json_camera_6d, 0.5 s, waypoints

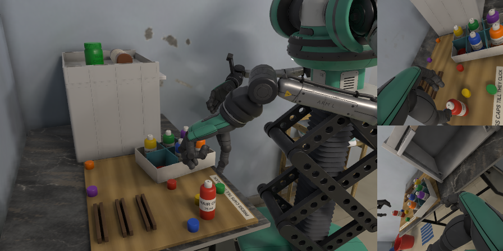R 138 -95 1096, 12 54 -83, -93 35 9, 96, tips 15 -12 123, 21 106 124, 4 106 125, -13 107 122, -28 104 102. L 38 86 625, -1 93 37, 90 17 -40, 46, tips 15 -16 124, 24 -77 126, 6 -77 125, -10 -40 66, -22 -39 59. Base. Camera 1146, 1 -93 -37
{"right": {"position": [0.138, -0.095, 1.096], "rotation": [-0.339, -0.766, -0.545, -0.933, 0.349, 0.091], "gripper": 0.096, "thumb": [0.015, -0.012, 0.123], "index": [0.021, 0.106, 0.124], "middle": [0.004, 0.106, 0.125], "ring": [-0.013, 0.107, 0.122], "little": [-0.028, 0.104, 0.102]}, "left": {"position": [0.038, 0.086, 0.625], "rotation": [0.432, -0.329, 0.840, 0.902, 0.170, -0.397], "gripper": 0.046, "thumb": [0.015, -0.016, 0.124], "index": [0.024, -0.077, 0.126], "middle": [0.006, -0.077, 0.125], "ring": [-0.010, -0.040, 0.066], "little": [-0.022, -0.039, 0.059]}, "base": [0.000, 0.000, 0.000]}

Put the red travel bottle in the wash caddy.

{"right": {"position": [0.138, -0.095, 1.096], "rotation": [-0.340, -0.766, -0.545, -0.933, 0.349, 0.091], "gripper": 0.096, "thumb": [0.015, -0.012, 0.123], "index": [0.021, 0.106, 0.124], "middle": [0.004, 0.106, 0.125], "ring": [-0.013, 0.107, 0.122], "little": [-0.028, 0.104, 0.102]}, "left": {"position": [0.044, 0.092, 0.618], "rotation": [0.431, -0.324, 0.842, 0.902, 0.162, -0.400], "gripper": 0.045, "thumb": [0.015, -0.016, 0.124], "index": [0.024, -0.077, 0.126], "middle": [0.006, -0.077, 0.125], "ring": [-0.010, -0.040, 0.066], "little": [-0.021, -0.039, 0.059]}, "base": [0.000, 0.000, 0.000]}
